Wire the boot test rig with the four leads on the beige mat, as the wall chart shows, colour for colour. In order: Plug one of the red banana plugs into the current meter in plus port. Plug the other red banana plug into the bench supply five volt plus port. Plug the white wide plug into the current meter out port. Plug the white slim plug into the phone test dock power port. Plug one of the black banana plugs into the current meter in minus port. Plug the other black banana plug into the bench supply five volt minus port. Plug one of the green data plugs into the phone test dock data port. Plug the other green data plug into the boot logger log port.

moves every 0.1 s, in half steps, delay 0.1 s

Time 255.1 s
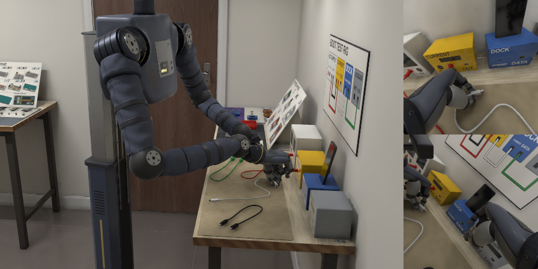C517 R569642583538591514586460533010t515529624i515565626m506543574r490540566l479539559e464605522 L572666628510592462403501476000t516463624i517445626m506455563r490457556l478459551e503604708

Lt500496499i500504499
Lt499500500i500499500
Lt499502500i500498500
Lt499503500i500497500
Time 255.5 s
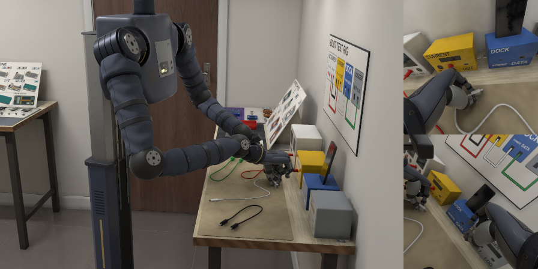C517 R569642583538591514586460533010t515529624i515565626m506543574r490540566l479539559e464605522 L572666628510592462403501476000t516464624i516443626m506455563r490457556l478459551e503604708

Lt499505500i500496500
Lt499510500i499490500m500502503r500502504l500500503
Lt499511500i499492500m500501504l500501503
Lt499511499i499495499m500501508r500502507l501502506
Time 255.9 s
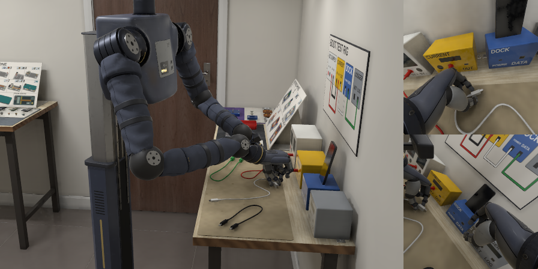C517 R569642583538591514586460533010t515529624i515565626m506543574r490540566l479539559e464605522 L572666628510592462403501476009t515470624i516436626m506456564r490458558l478459552e503604708

Ll500501504
Lt500505500m500500503r500500504l500500503
Lt500497501m500500502r500500502l500500502
Lt500494501m500500502r500500502
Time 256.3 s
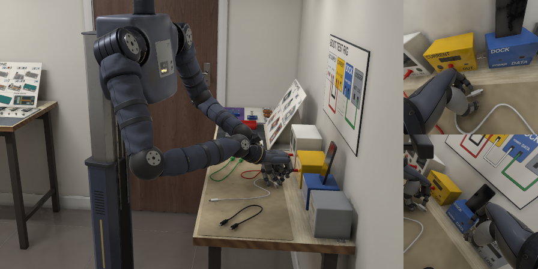C517 R569642583538591514586460533010t515529624i515565626m506543574r490540566l479539559e464605522 L572666628510592462403501476019t515479624i515433625m506457571r490459563l478460557e503604708

Lt501493501r500500502
L500498500t501493500m500500502l500500501
L502490500m500500502
L500482500t500498499
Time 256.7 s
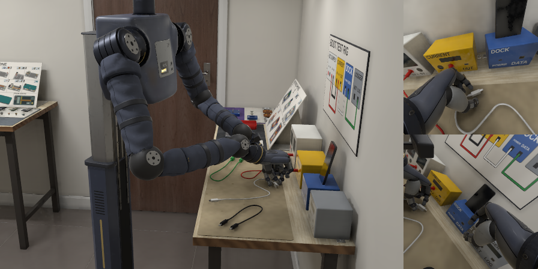C517 R569642583538591514586460533010t515529624i515565626m506543574r490540566l479539559e464605522 L572666628510592462403501476012t515472625i515433625m506457573r490459566l478460559e503604708

L496470500t500501500l501500501
L490464503t499502500
L484466502
L482474502e502488516
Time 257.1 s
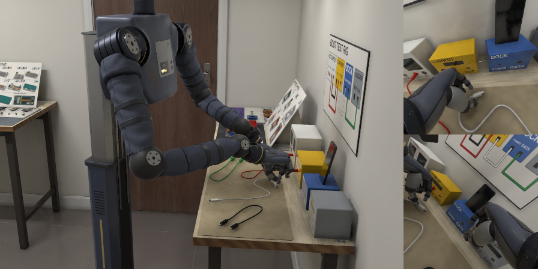C517 R569642583538591514586460533010t515529624i515565626m506543574r490540566l479539559e464605522 L571659628510592462403501476012t515472624i515433625m506457574r490459566l479460560e503603710

L486484501e503490512
L492492501e501496506
Le498500502
hold
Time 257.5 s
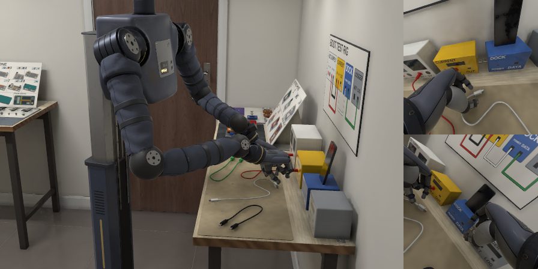C517 R569642583538592514586460533010t515529624i515565626m506543574r490540566l479539559e464605522 L568656628510592462403501476012t515473624i515433625m506457574r490459566l479460560e503601713

hold
Lt500501500i499499500
Lt500509502i499489502
Lt500523502i499479502
Lt500532500i499468499
Lt501530497i501475498
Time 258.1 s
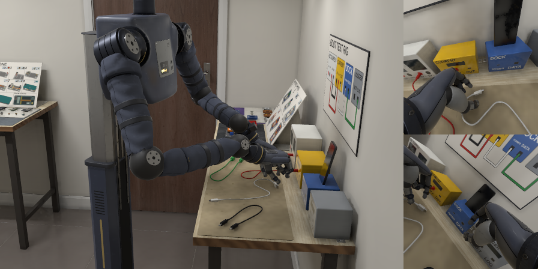C517 R569642583538591514586460533010t515529624i515565626m506543574r490540566l479539559e464605522 L568656628510592462403501476027t515482626i514423627m506457574r490459566l479460560e503601713

Lt500519496i501482496
hold
Li500496499
hold
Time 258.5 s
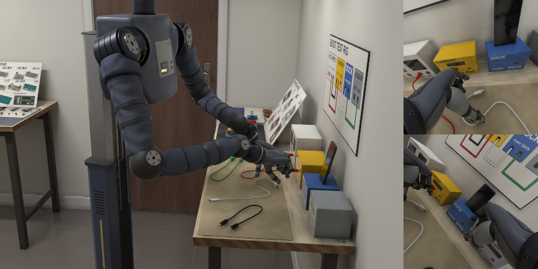C517 R569642583538591514586460533010t515529624i515565626m506543574r490540566l479539559e464605522 L568656628510592462403501476068t515511623i515398625m506457574r490459566l479460560e503601713

R500500502 L500496500t500491502i500505501
R502504516503500506500 L500482504502502500500t500484501i500511501
R504510538508502515500 L501464510506506499500t500484497i500515499
R505516566511504525500 L506446523516514498500t500488494i500512494
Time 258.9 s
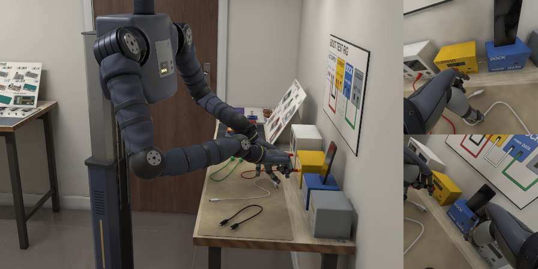C517 R569642584536592515586461532010t515529624i515565626m506543574r490540566l479539559e465605522 L568655628510592462403501477060t515504624i515402625m506457574r490459566l479460560e503601713

R507518590513504533500 L510434535524522496500t500490487i500513485
R508516602516504539500e567498566 L511426547531528493500t501490485i501511484
R507514606518504540500e567492570 L509420553537532490500t501488489i501510489
R506518594518504536500 L509418551535532490500t502487494i502510496
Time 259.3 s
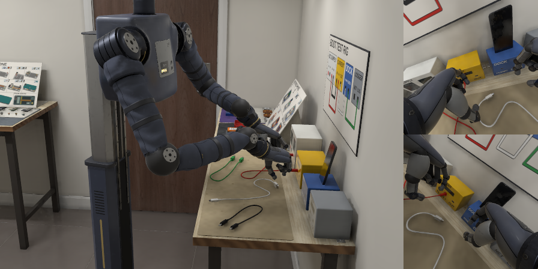C517 R569646602515596524594479527010t515529624i515565626m506543574r490540566l479539559e476606534 L569642636509597476401507492033t515487612i515421612m506457574r490459566l479460560e509592720

R503526574515504529500 L508424543529528491500i501506499
R503536550510502519500 L505446528519518492500t501497499i501505500
R503538530507502511500 L502468516512510495500i500503500
R501528514503500506500 L501486506
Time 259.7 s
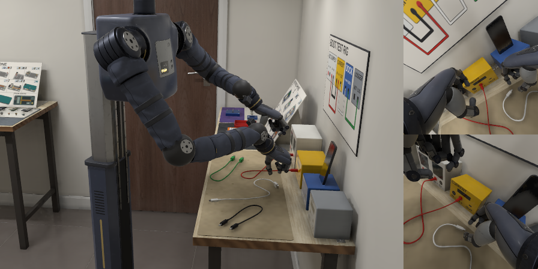C517 R569652619495594534597497523010t515529624i515565626m506543574r490540566l479539559e485605547 L571627646513599495402513513017t517476607i517429608m506457574r490459566l479460560e514579729

R499516506502500502500 L502496502502502500500t500498500
R500506502500500500500 Lt499499499i500502499
Lt500496499i501505498m500500498r500500498l500500498
Lt500499500i500501500m500499500r500501500l500501500
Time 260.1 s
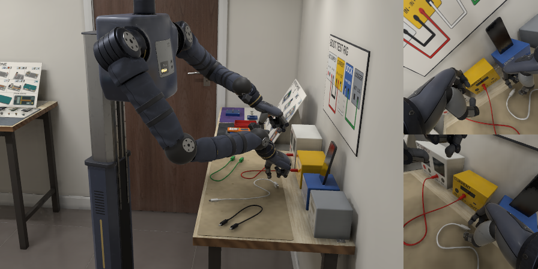C517 R569656621492593535597500523010t515529624i515565626m506543574r490540566l479539559e486605550 L572625647514599498402514516016t517475606i517432608m506457574r490459566l479460560e515577729

Lt500497500i500503500m500500499r500500499l500500499
Lt500500501i499497501m500500501r500500501l500500501
Lm500500501
R502504502
R506514503 Lt500501500i500499500
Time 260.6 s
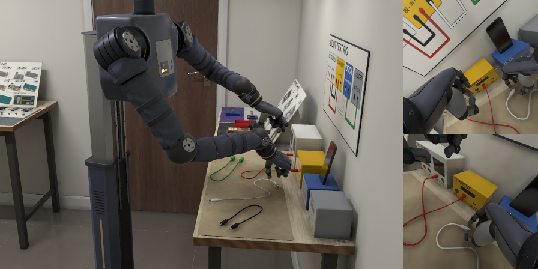C517 R570656621492593535597500523010t515529624i515565626m506543574r490540566l479539559e486605550 L572625647514599498402514516013t517473606i517433607m506457574r490460566l479461559e515577729

R511524509e515492511
R515534511e525486512
R515534509e525484510
R508530503500500500500e517488506
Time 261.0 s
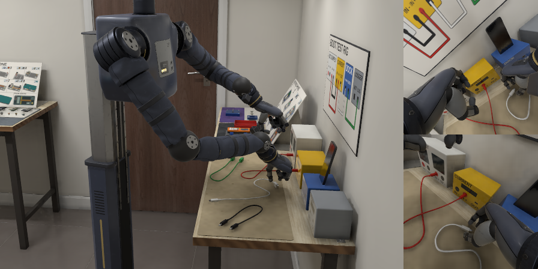C517 R572661623492593535597500523010t515529624i515565626m506543574r490540566l479539559e489603552 L572625647514599498402514516015t517474606i517432607m506456574r490460566l479461559e515577729

R502522500e510492503
R500514498e508494499
Re506496497
R500500500
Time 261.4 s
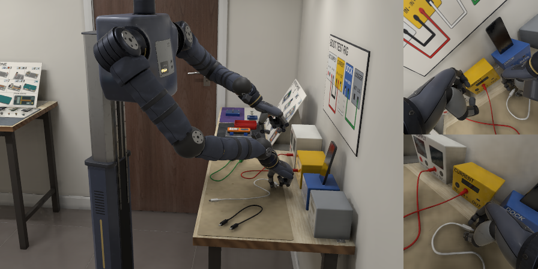C517 R573666623492593535597500523010t515529624i515565626m506543574r490540566l479539559e492601553 L572625647514599498402514516015t517474606i517432607m506456574r490460566l479461559e515577729

hold
hold
Rt500505500i500494500
hold
Rt500505500i500494500
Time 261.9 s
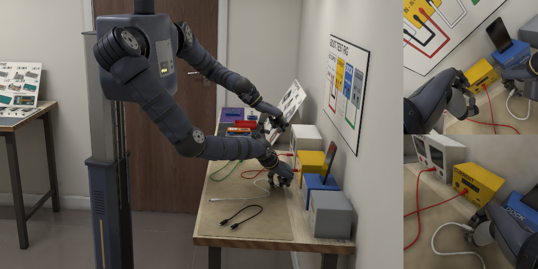C517 R573666623492593535597500523009t515530624i515564626m506543574r490540566l479539559e492601553 L572625647514599498402514516015t517474606i517432607m506456574r490460566l479461559e515577729

Rt500505500i501494500
Rt500504500i501494500
Rt500505500i501494500
Rt501503499i501495498
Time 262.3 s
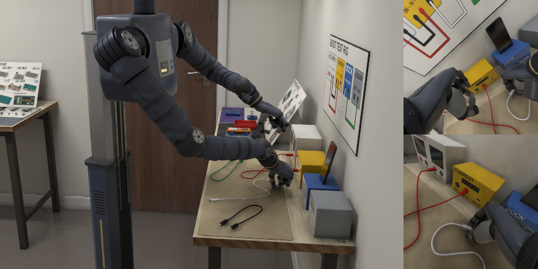C517 R573666623492593535597500523000t515535625i516557626m506543574r490540566l479539559e492601553 L572625647514599498402514516015t517474606i517432607m506456574r490460566l479461559e515577729

Rt501509496i502489495m500500498r500500497l500500498
Rt502515494i503484493m500500497
Rt501516494m500500497r500500497l501500497
Rm500500497r500500497
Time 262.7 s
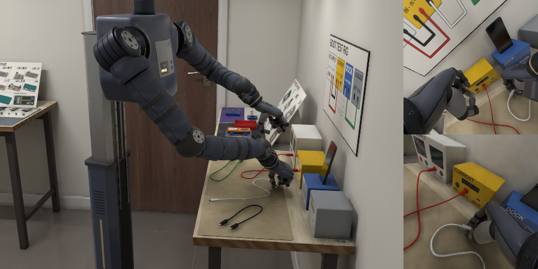C517 R573666623492593535597500523000t515536624i517555625m506544573r490540564l479539558e492601553 L572625647514599498402514516015t517474606i517432607m506456574r490460566l479461559e515577729

Rt502515495m500500497r500500497l501501498
Rm500500497r500500497l500500498
Rm500500497r500500497l500500498
hold
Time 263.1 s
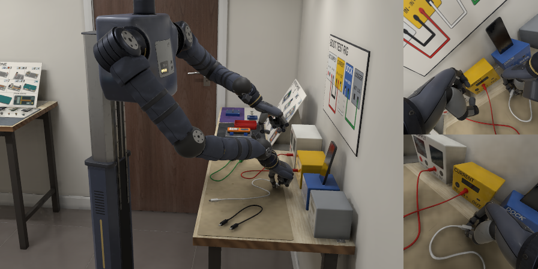C517 R573666623492593535597500523000t515537624i518555626m506544569r490540561l479540555e492601553 L572625647514599498402514516015t517474606i517432607m506456574r490460566l479461559e515577729

R500498500m500500497r500501497l500501498 L495502492500500498500
R500492500e505494491 L490504481497500494500
R500480498t503515495m500500497l500501498e512488481 L482506466493500489500
R498468496500500502500m500501498r499501498e512486475 L475510448488498483500e487544473
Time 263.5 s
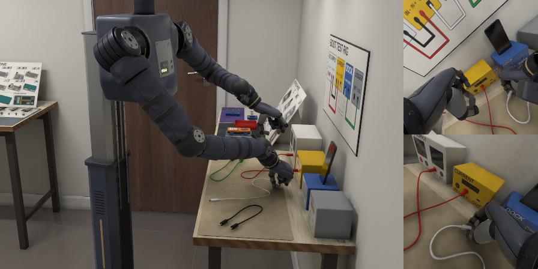C517 R573665623492593535597500523000t515537624i518555626m506544565r490541558l479540553e492600552 L571625644517599496403517515015t517474606i517432607m506456574r490460566l479461559e514579728

R495452492498500504500 L469514435486498479500
R495438486497500506500t503514495m500501499l500501499 L467516429484500478500
R492428483497502510500 L465516429483500476500
R492426477497502512500 L465516429483498476500
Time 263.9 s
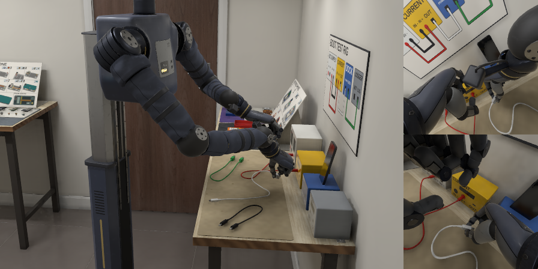C517 R572654621489594533597503523000t515537624i518555626m506545563r490542556l478541551e494598546 L565628630531594486406533512015t517474606i517432607m506456574r490460566l479461559e510590721

R484434465494502521500 L464516427484498478500e464558445
R478450446491504529500 L466516427484498478500e466552445
R473470428492506539500 L466514427483500476500e464548445
R465486415491508545500t504514495r500501500 L466516427483500476500e464544443
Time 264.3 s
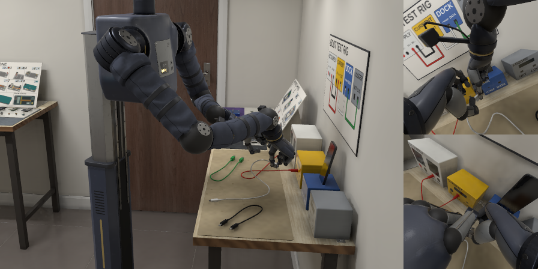C517 R567641612475592530596520519000t515537624i518555626m506545563r490542556l478542551e497593539 L558631614547585476413550506015t517474606i517432607m506456574r490460566l479461559e502603710

R462492407491508549500 L467516429482498478500e466538441
R462496405493508553500 L465516429482498478500e470534439
R465496411495508551500 L467514433484500478500
R468498419496506545500 L472512441486500481500
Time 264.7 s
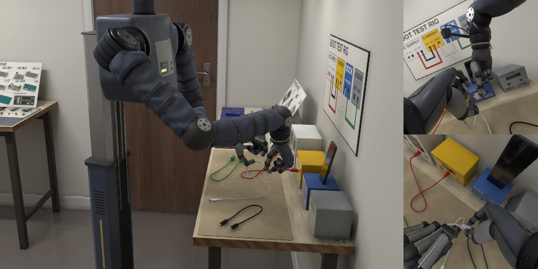C517 R559639593445579527584554511000t516537624i518555626m506545563r490543556l478542551e498587531 L551634599561572466423564498015t517474606i517432607m506456574r490460566l479461559e495612697

R474498440497504534500 L479508454488500485500
R484500463498502520500 L487506473493500491500
R492500485499502510500 L495502488
R497500494
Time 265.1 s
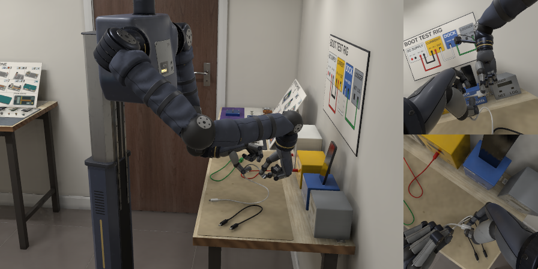C517 R553638581431567528571570508000t516537624i518555626m506545563r490543556l478542551e498585527 L548635590567563462430571493015t517474606i517432607m506456574r490460566l479461559e492615688

hold
hold
hold
L504504496502498500500
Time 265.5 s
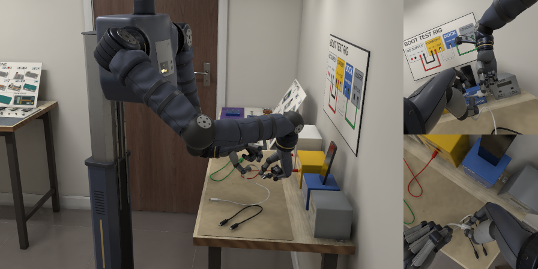C517 R553638581431566528570571507000t516537624i518555626m506545563r490543556l478542551e499585527 L548635590567563462429571493015t517474606i517432607m506456574r490460566l479461559e491616687

L507508491506496499500
L513510485510494501500
L516514482512494501500
L516514482510494501500
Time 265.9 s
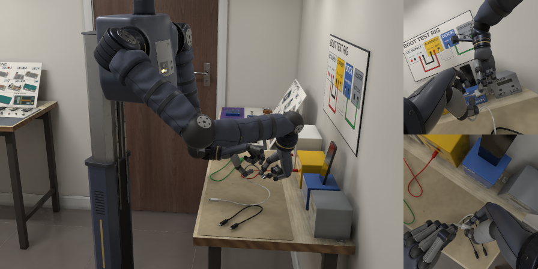C517 R553638581431566528570571507000t516537624i518555626m506545563r490543556l478542551e499585527 L550637588568565467430571494015t517474606i517432607m506456574r490460566l479461559e492616684

L516514484506496499500
L513510489502498500500
L510508495
L504506498
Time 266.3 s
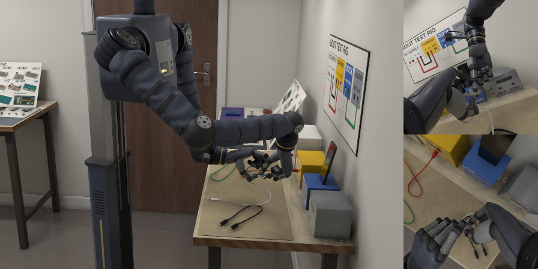C517 R553638581431566528570571507000t517537624i518556626m506545563r490543556l478542551e499585527 L553640585569566471430571495015t517474606i517432607m506456574r490460566l479461559e492617678

L502504498
hold
hold
Ll500501500
hold
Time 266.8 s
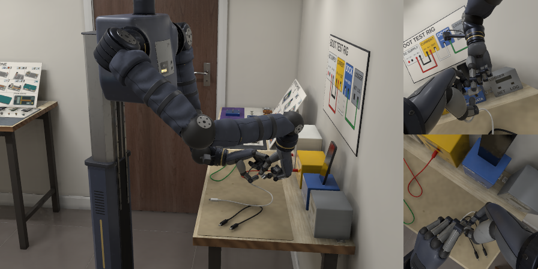C517 R553638581431566528570571507000t517537624i518556626m506545563r490543556l478542551e499585527 L553641585569567471430571495015t517474606i517432607m506456574r490460566l479461559e493617677

Lt500498500i500501500
Lt501495500i501505500
Ll500499500
Li500505500
Li500505500
Lt500499500i500505500
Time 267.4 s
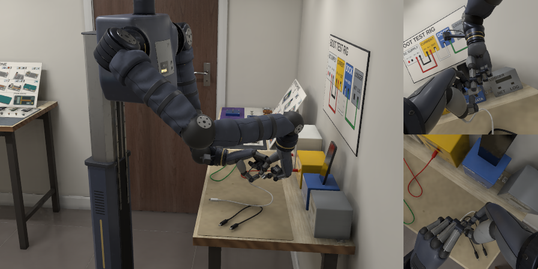C517 R553638581431566528570571507000t517537624i518556626m506545563r490543556l478542551e499585527 L553641585569567471430571495008t518470606i518437608m506456574r490460566l478461559e493617677

Lt500498500i501505500
Lt500499500i500501500
Lt500495497i501506497m500500499r500500499l501500499
Lt501490495i502510494m500500497r500500497l501500497
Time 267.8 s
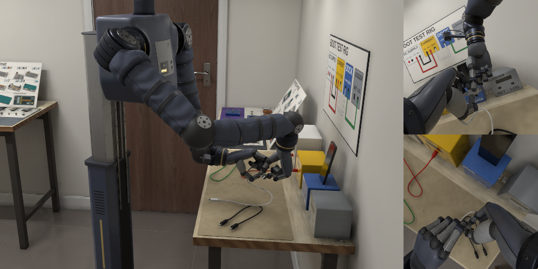C517 R553639581431566528570571507000t517537624i518556626m506545563r490543556l478542551e499585527 L553641585569566471430571495005t518469607i518440608m506456574r490460566l478461559e493617677

L500500500t501487494i503513493
Lm500500497r500500497
Lm500500497r500500497l500500498
Li500513493m500500497l501500498
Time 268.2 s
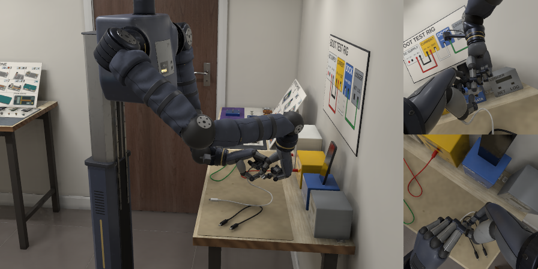C517 R553639581431566528570571507000t517537624i518556626m506545563r490543556l478542551e498585527 L553641585569567471430571495004t518467606i521440608m506456571r490460563l479461557e493617677

Lm500500497r500500497l501499498
Lm500500497r500500497l500499498
Rt501509497i500490496
Rt500501500i500498500 Lt501487493i501514492m500500497r500499497l500500498
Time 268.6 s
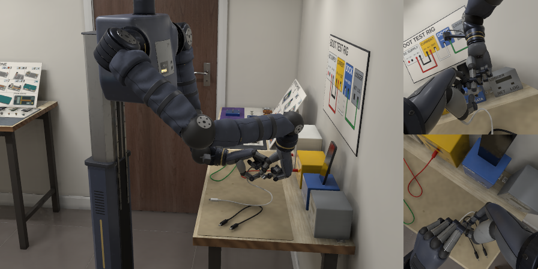C517 R553638581431566528570571507000t517537624i518556626m506545563r490543556l478542551e499585527 L553641585569567471430571495004t518467607i519440608m506456567r490460560l479460554e493617677

Rt500499500i500501500
R500500500t500497500i501502500 Lm500499497l500499498
Rt500496500i500503500
Rt500494500i500507500m500500502r500499501l500499501 Lr499499499
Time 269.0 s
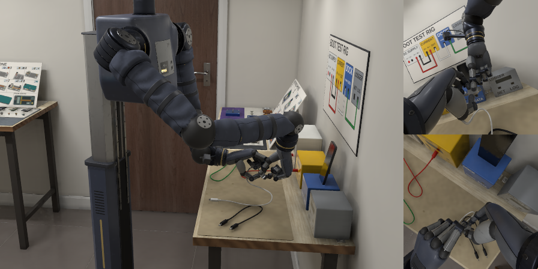C517 R553638581431566528570571507001t517535624i517558626m506545563r490543556l478542551e499585527 L553641585569567471430571495004t518468607i518440608m507456564r491459557l479459552e493617677

Rt499495500i498507499m500501504r500497503l500500503
Rm500500505r500498506l500499503
Ri499502500m500499507l501498506
Ri499500500m500499504r500500503
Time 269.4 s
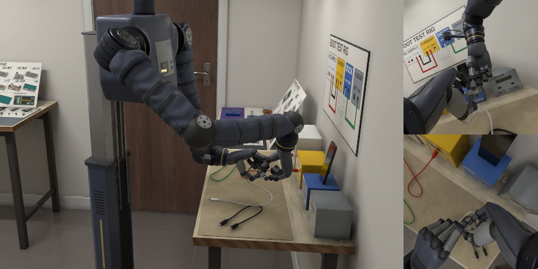C517 R553638581431566528570571507010t516530624i516565625m506545567r490540559l478541553e499585527 L553641585569567471430571495005t517468607i518440608m507455563r490458556l478459551e493617677

Rr500500502l500500503
Rm500500502r500500502l500500502
Rt499500500r500500502
Rm500500502r500500502
Rm500500502r500500502l501500501
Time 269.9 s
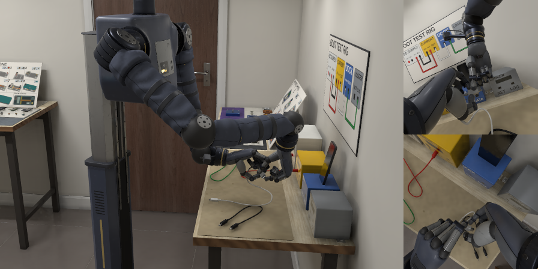C517 R553638581431566528570571507010t515529624i515565625m506544572r490540564l478539559e499585527 L553641585569567471430571495005t517467607i518440608m507455563r490458556l478459551e493617677

R502498498
R507494491
R514486482
R521480474
R525476469 L503500506500494502500
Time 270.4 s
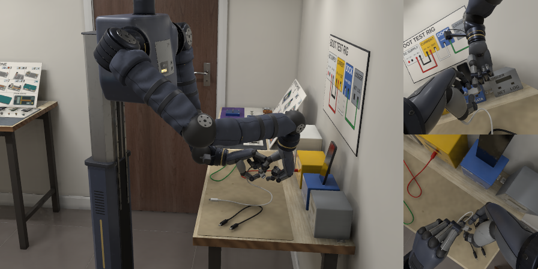C517 R555637579431566528570571507010t515529624i515565625m506544574r490540566l479539560e499584527 L553641585569566471430571495005t517467607i518440608m507455563r490458556l478459551e493617677

R525476469 L508504517499486508500
R520482476e514478495 L515508531498474516500
R513488485 L525510550494458523500e482504478
R505494493 L532512561491448527500
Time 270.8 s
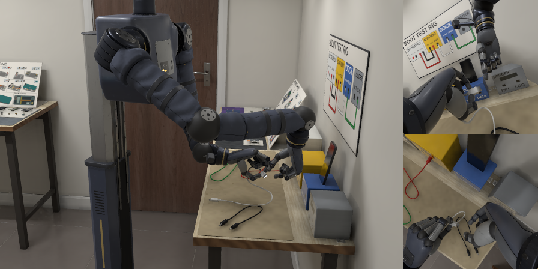C517 R560633573431566528570571507010t515529624i515565625m506544574r490540566l479539560e502579526 L555642588567570478426566487005t517467607i518440608m507455563r490458556l478459551e490618676

R502498498 L535516567485444530500
L535516569483442528500
L535516571479440526500
L535516571476440525500
